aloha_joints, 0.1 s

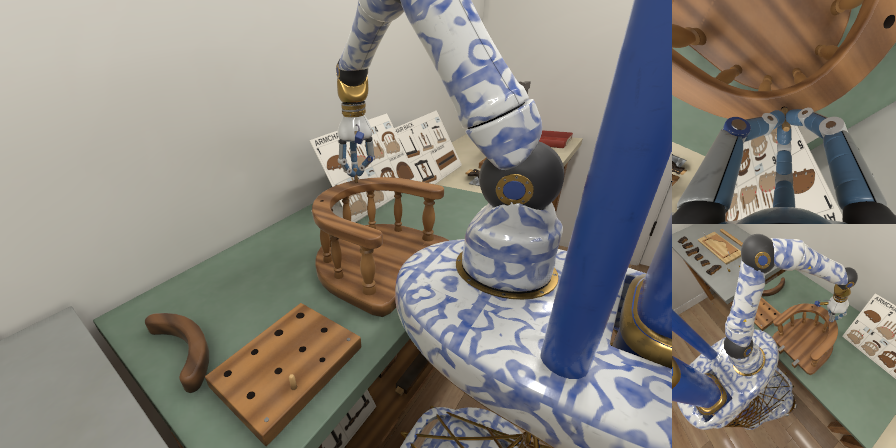R joints -9 26 -35 102 19 55 -50, 496 -145 221, 4 0 -100, 96 27 3, 5, tips 0 -8 146, 9 6 146, -11 6 146. Torso joints 569. Base. Camera -66 538 537, 61 -64 -47, -75 -65 -9
[-0.153, 0.459, -0.614, 1.779, 0.329, 0.968, -0.864, 0.03, 0.000, -0.008, 0.146, 0.009, 0.006, 0.146, -0.011, 0.006, 0.146, 0.569, 0.000, 0.000, 0.000]

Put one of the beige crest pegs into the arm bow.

[-0.150, 0.467, -0.609, 1.786, 0.334, 0.954, -0.868, 0.00, 0.000, 0.000, 0.142, -0.002, 0.001, 0.139, 0.001, 0.001, 0.139, 0.569, 0.000, 0.000, 0.000]
